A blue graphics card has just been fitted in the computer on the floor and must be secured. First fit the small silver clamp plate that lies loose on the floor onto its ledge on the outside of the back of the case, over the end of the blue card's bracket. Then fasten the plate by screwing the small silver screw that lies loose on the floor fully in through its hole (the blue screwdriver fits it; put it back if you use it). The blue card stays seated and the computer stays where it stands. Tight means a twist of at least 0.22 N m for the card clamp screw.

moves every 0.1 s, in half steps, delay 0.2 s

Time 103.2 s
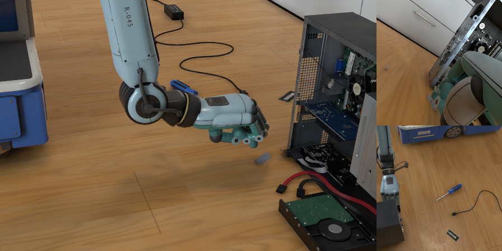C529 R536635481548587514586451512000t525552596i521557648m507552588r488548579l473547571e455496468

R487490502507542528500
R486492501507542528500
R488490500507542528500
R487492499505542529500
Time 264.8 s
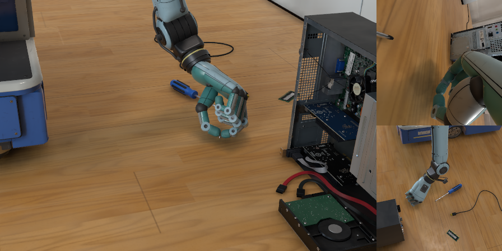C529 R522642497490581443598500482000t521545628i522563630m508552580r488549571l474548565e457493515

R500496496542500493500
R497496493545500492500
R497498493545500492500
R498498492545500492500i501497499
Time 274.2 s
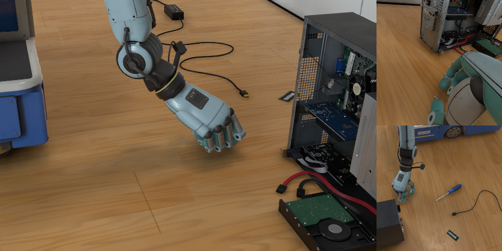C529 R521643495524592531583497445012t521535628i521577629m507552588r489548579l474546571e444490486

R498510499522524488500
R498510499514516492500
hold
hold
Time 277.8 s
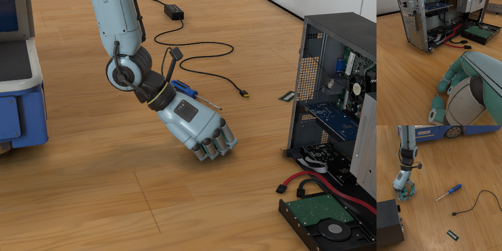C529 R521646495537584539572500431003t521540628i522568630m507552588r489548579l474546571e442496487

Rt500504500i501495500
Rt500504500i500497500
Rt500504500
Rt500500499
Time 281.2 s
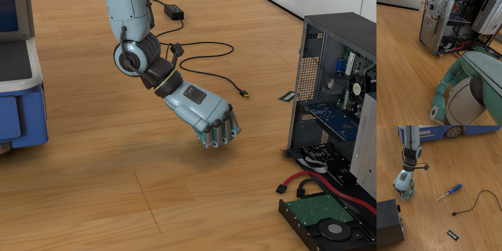C529 R521643494525596516585486449000t520543628i523562630m508553577r488550568l474550562e448490492

R502498504470482507500
R502498504470482507500
R501498503471482508500
R502498501470482507500
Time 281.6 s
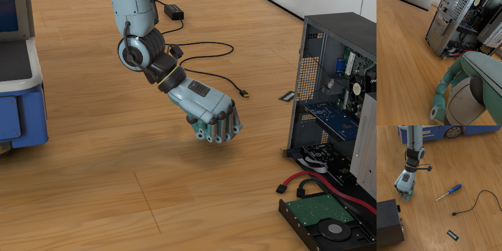C529 R521643494520598502590482460000t520543628i523562630m508553577r488550568l474550562e450489495

R501500503469482509500
R502500504469482509500
R502500504469482509500
R501500503470482507500
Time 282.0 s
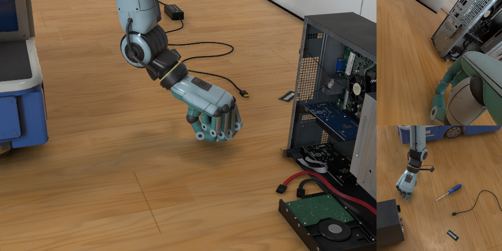C529 R521643494517598488594480472000t520543628i523562630m508553577r488550568l474550562e452488498

R501498506470482507500
R500500504470482507500
R500500504470482507500
R501500506470482507500
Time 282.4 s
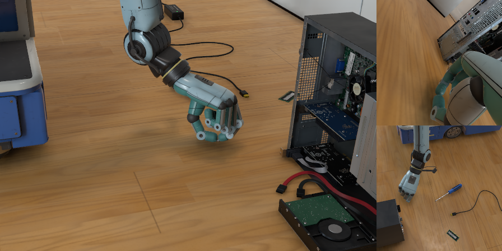C529 R521643494515595473597481485000t520543628i523562630m508553577r488550568l474550562e453489502

R501500506470482507500
R501500506470482507500
R500502504470482507500
R502500504470482507500
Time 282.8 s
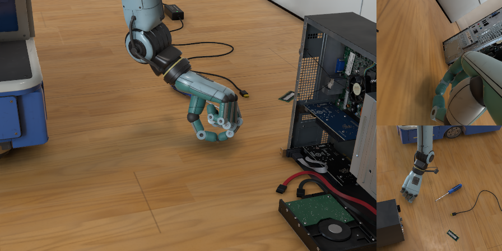C529 R521643494514591461598483496000t520543628i523562630m508553577r488550568l474550562e454490504

R500500504469482509500
R500502504469482509500t502504498
R500500504470482507500
R500502504470482507500
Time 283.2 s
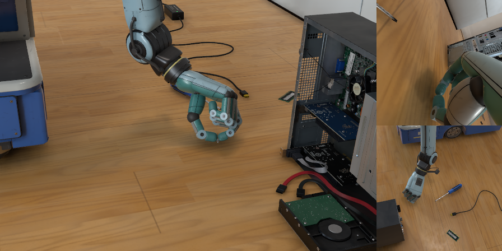C529 R521643494515583447599488509000t520543628i523562630m508553577r488550568l474550562e454492508

R498502503471482508500
R501500503471482508500t500503499i500498499m500500502r500500501l501499501
R499504502474484508500m500499503r500499502l501499502
R501504503478486505500r500499503
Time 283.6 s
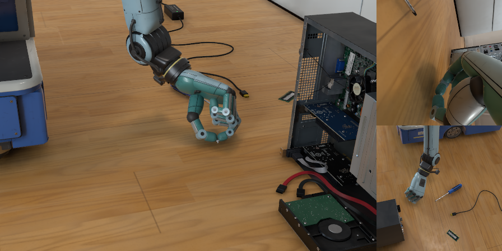C529 R522642494517575436598494520000t522543628i523562630m508553577r488550568l474550562e453495511

Rm500500502l500499502
hold
hold
hold
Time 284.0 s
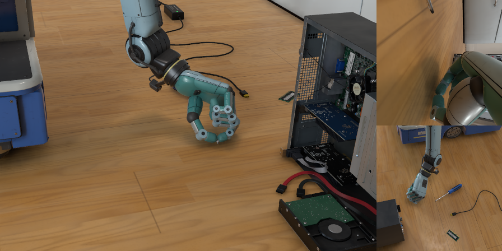C529 R522643494520568429596500527000t521543628i522562630m508552580r488549571l474548565e452497512

hold
R500502500
hold
R500504500
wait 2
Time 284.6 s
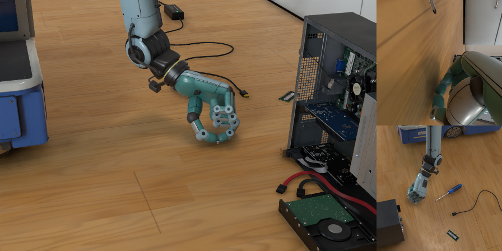C529 R522643494520567429596500527000t521543628i522562630m508553580r488549571l474548565e452497512

hold
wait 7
R500502500
hold
hold
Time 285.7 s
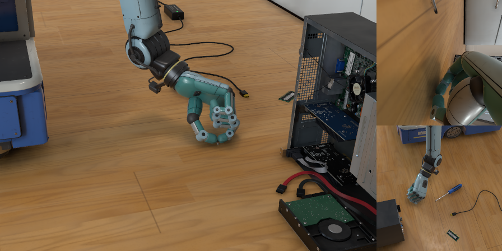C529 R522643494520567429596500527000t521543628i522562630m508553580r488549571l474548565e452498512

hold
R498500499
hold
Ri500497498m500500501
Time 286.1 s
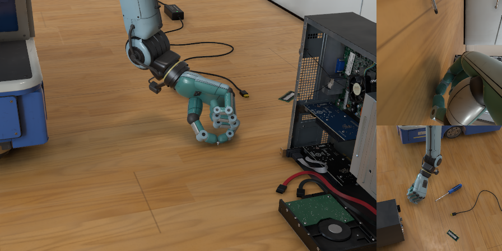C529 R522643494520567429596500527000t521543628i522562630m508553580r488549571l474548565e452498512

Ri501497498
hold
Rt500502499
R500500500
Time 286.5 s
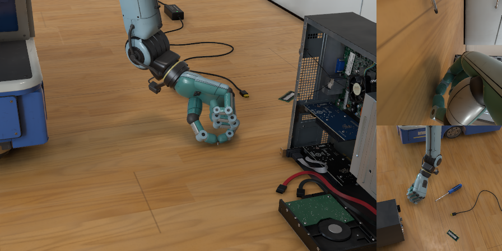C529 R522643494520567429596500527000t521544628i523562630m508552581r488549571l474548565e452498512

hold
hold
hold
hold
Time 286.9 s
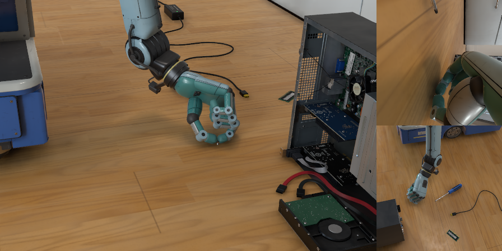C529 R522643494520567429596500527000t521543628i523562630m508553581r488549571l474548565e452498512

Ri500498499m500500501r500500501l501500501
Rr500500502
Rt500501499m500499502l501500502
Rr500500502
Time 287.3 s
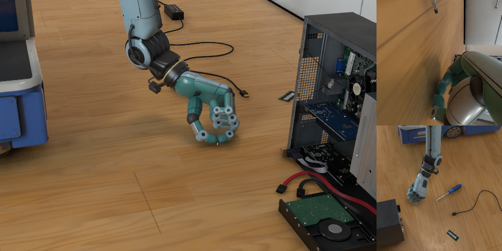C529 R522643494520567429596500527000t521543628i523562630m508552581r488549572l475548566e452498512

Ri500499499m500500502r500499502
Rm500500502l500499501
Rt500501500
Ri500499500m500500499r500501500l500501500
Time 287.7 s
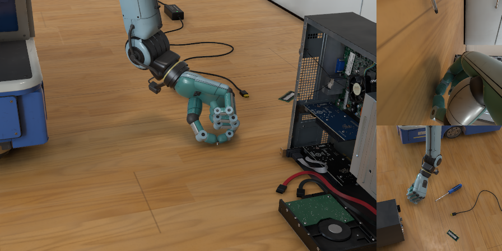C529 R522643494520567429596500527000t521543628i523562630m508552584r488548575l475547567e452498512

Rt500499500i500500501r500501499l500501499
Ri500501500
Rt500498500
Rt500496500i499507500m500500502r500499502l500499501
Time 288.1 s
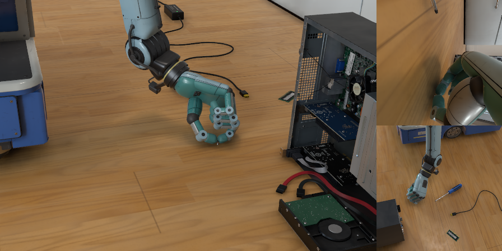C529 R522643494520567429596500527000t521543628i523562630m508552583r489549574l474548567e452498512

Rt500493500i499510500m500500503r500500502l501499503
Ri499510500r500500502
Rt500497500m499500503r500500502l500500502
Rt500501500
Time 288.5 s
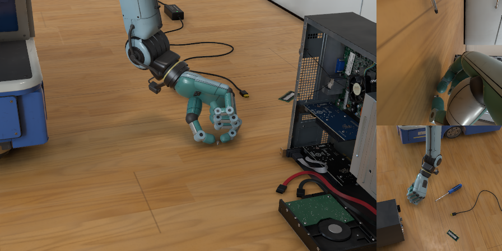C529 R522643494520567429596500527007t521536628i522572630m508552585r489549576l475547569e452498512

Rm500500502r500499502l500500501
hold
Rm500500501
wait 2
R501492498510500504500
R501484498520500505500
R502482497532500508500
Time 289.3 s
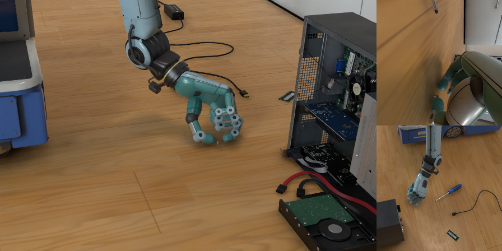C529 R522643494520567429596500527008t521537628i521574630m507551588r489548579l475547571e452497511

R501486494540500511500
R500492493544500513500
R500496493545500514500
R501496494545500514500e509462435
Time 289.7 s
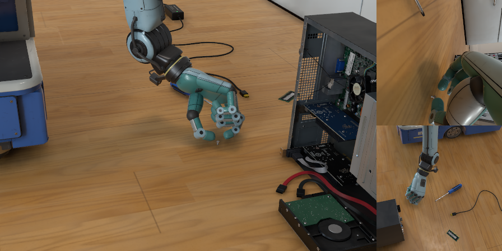C529 R522642494518579441596500528008t521537628i521574630m507551588r489548579l475547571e456488506

R500498493545500514500
R501498491545500514500
R501498491545500514500
R501498491545500514500
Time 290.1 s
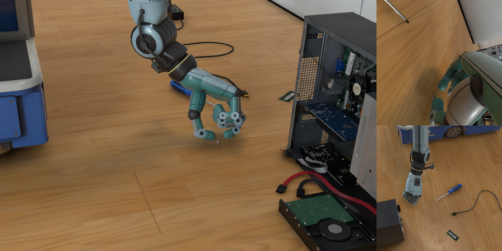C529 R522642494512591461596500528008t521537628i521574630m507551588r489548579l475547571e458483496

R501498491545502514500
R502500489544502513500
R501502491539502512500
R500510493530500509500
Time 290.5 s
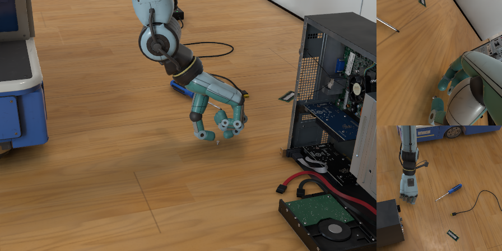C529 R521642494505598483596500528008t521537628i521574630m507551588r489548579l475547571e458481486

R500516496520500505500
hold
hold
hold
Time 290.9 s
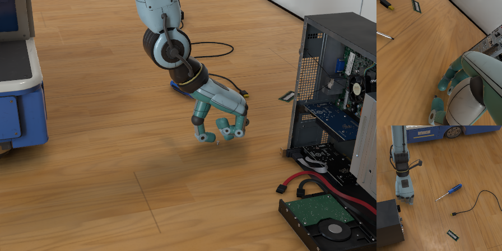C529 R521644494500600498596500528008t521537628i521574630m507551588r489548579l475547571e459483480

hold
R500500500
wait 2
Rt500503500i500496500
Rt500504500i500495500
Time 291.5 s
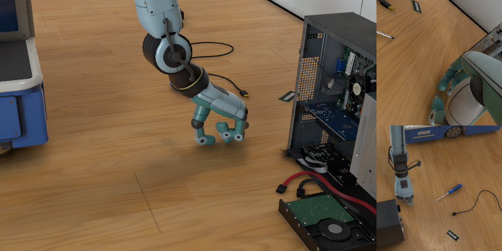C529 R521645494500600500596500528008t521537628i521574630m507551588r489548579l475547571e459484480

Rt500504500i500495500
Rt500503500i501495500
Rt500503500i501495500
Rt500503500i501494500
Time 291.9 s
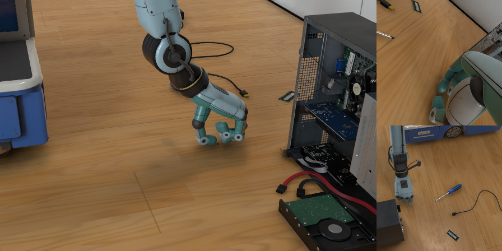C529 R521645494500600500596500528001t521542628i522569630m507551588r489548579l475547571e459484480

Rt500504500i500494500
Rt500504500
Rt500504500
Rt501501499i501497498
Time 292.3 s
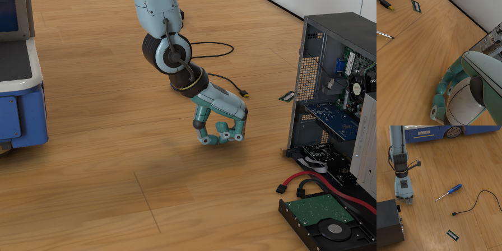C529 R521644494500600500596500528000t520545629i522563631m507551588r489548579l475547571e459484480

Rt501503497i501495496m500500497r500500497l500500497
Ri501495497m500500496r500500496l501500497
Rt500505497
Rm500500496r500500496l501501497
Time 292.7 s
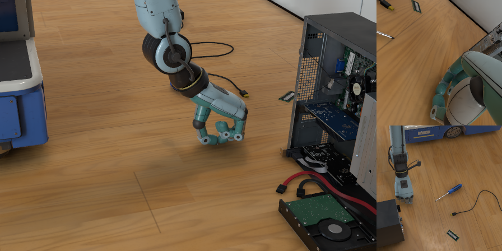C529 R521645494500600500596500528000t521544628i522562630m507552586r489548576l475547568e459484480

hold
Rm500500496r499500497l500500497
R500502500m500500496r499501497l500500497
hold
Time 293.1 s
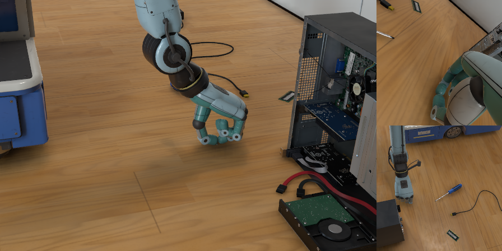C529 R521645494500600500596500528000t520544628i523562630m508552581r489548572l475548565e459484480

Rm500501497r500501498l500501498
hold
Rr500502499l500501499
hold
hold
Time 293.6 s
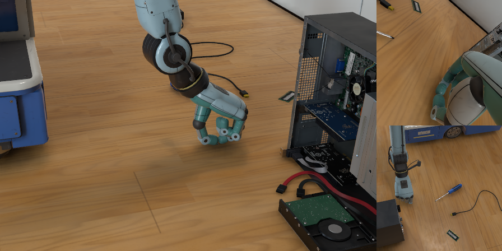C529 R521645494500600500596500528000t520544628i523562630m508553577r488550569l474549562e459484480

R500502500
hold
hold
R500504500
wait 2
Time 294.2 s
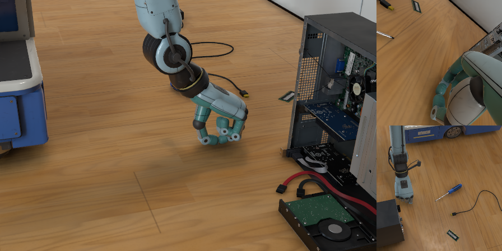C529 R521645494500600500596500528000t520544628i523562630m508553577r488550569l474549562e459484480

hold
R500500500
R500496500
R500492500
R500488500
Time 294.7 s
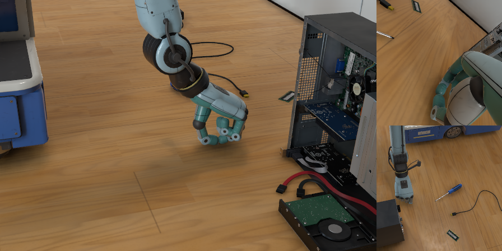C529 R521645494500600500596500528000t520544628i523562630m508553577r488550569l474549562e459484480

R500484500
R500486500
R498490499
hold
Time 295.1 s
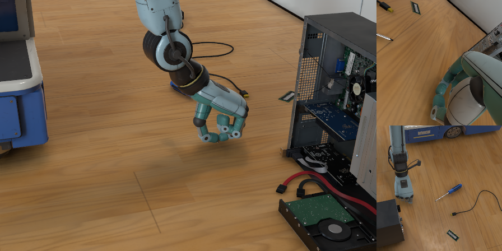C529 R521643494500600500596500528000t520544628i523562630m508553577r488550569l474549562e459482480

hold
hold
hold
R503494499494490499500
R502488497487482494500
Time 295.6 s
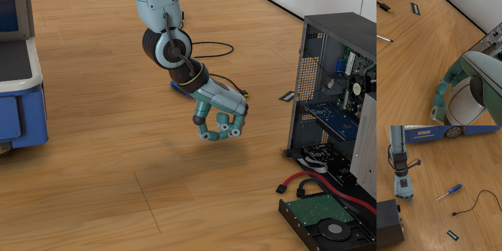C529 R521642494500600500596500528000t520544628i523562630m508553577r488550569l474549562e460481480

R502482497479474492500
R503482495477470491500
R501482494476468490500
R504482493476468490500
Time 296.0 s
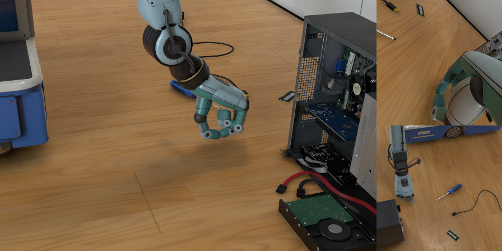C529 R522640493504600492592500538000t520544628i523562630m508553577r488550569l474549562e459479481

R501480494476468490500
R501480494476470490500
R506480494476470490500
R504482493477470491500
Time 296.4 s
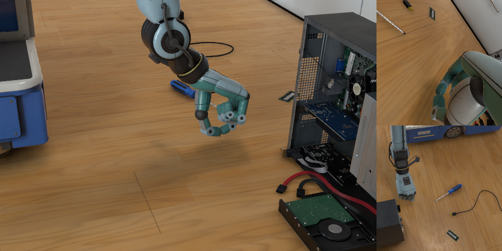C529 R523637491512597480585500553000t520544628i523562630m508553577r488550569l474549562e459477481

R507480493476470490500
R506480494476470490500
R504482493475470491500
R509482494475468491500
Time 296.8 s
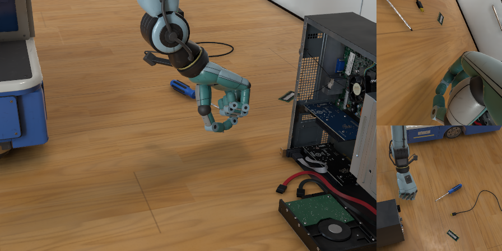C529 R524634490521593471575504566000t520544628i523562630m508553577r488550569l474549562e458474482

R509482494475468491500
R508484495476470490500
R510482495476470490500
R510484495474470489500
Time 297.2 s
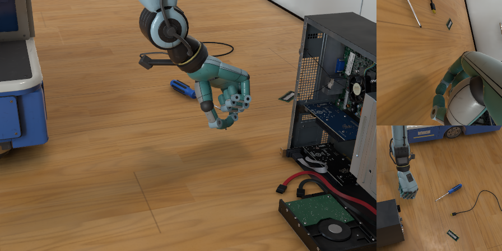C529 R525631489531587463564510577000t520544628i523562630m508553577r488550569l474549562e457472482

R510484495473470490500
R510486495473472490500
R510486495473472490500
R509486496473472490500
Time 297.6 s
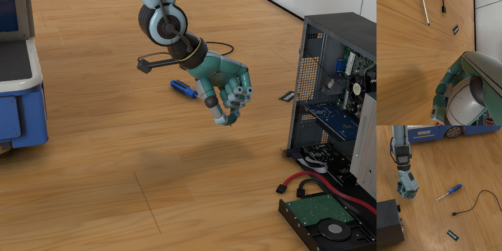C529 R528628488543580457552518584000t520544628i523562630m508553577r488550569l474549562e456471483

R509486496474470489500
R512486496474470489500
R512488496473472490500e487502502
R514488497473472490500
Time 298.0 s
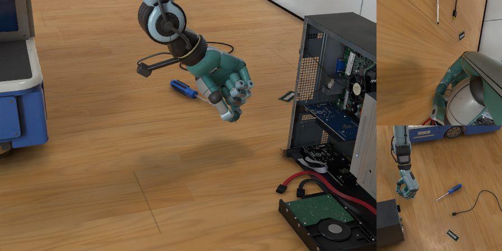C529 R530626487554571454539527588000t520544628i523562630m508553577r488550569l474549562e455471483

R513490498473472490500
R513490498473472490500
R513492498473472490500
R513492498473472490500
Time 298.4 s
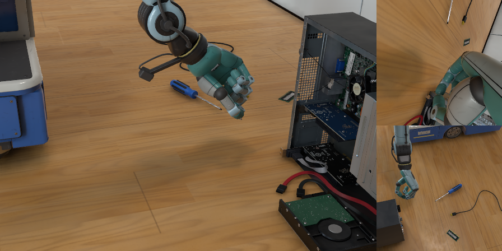C529 R532623486564561453528538588000t520544628i523562630m508553577r488550569l474549562e454471484

R514494499471472489500
R514494499471472489500t502506497i501496498r500501499
R513496501471472489500
R513496501471474489500
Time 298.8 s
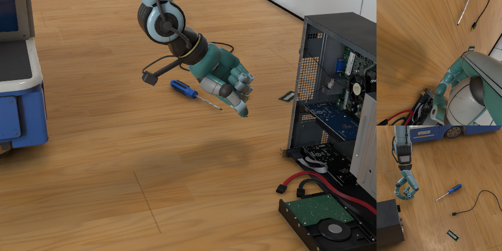C529 R535622486574550455517550585000t520544628i523562630m508553577r488550569l474549562e453473484

R515496502471474489500
R515498502471474489500
R517498503470472491500
R514500504470474491500
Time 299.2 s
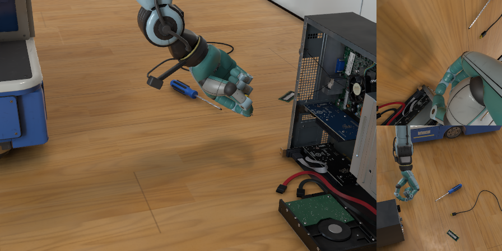C529 R537621487583539460509562578000t521544628i523562630m508553577r488551568l474549562e452475484

R514500504470474491500
R516500505471474489500
R515502507470474491500
R513504506470474491500
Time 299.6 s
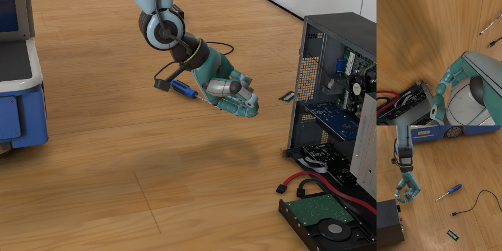C529 R540620487590529467502573568000t521544628i523562630m508553577r488551568l474549562e451477485

R512504507470474491500
R515504507470474491500
R515506507470474491500
R513506506470474491500
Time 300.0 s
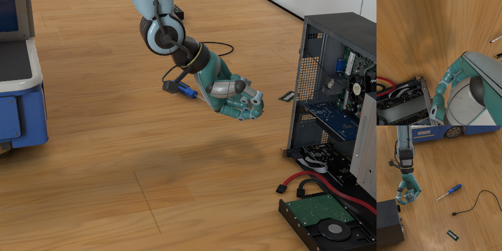C529 R543621489595520476497583556000t521544628i523562630m508553577r488551568l474549562e450481485

R512506507470474491500
R511508509470476491500
R513508510470476491500
R513508510470476491500
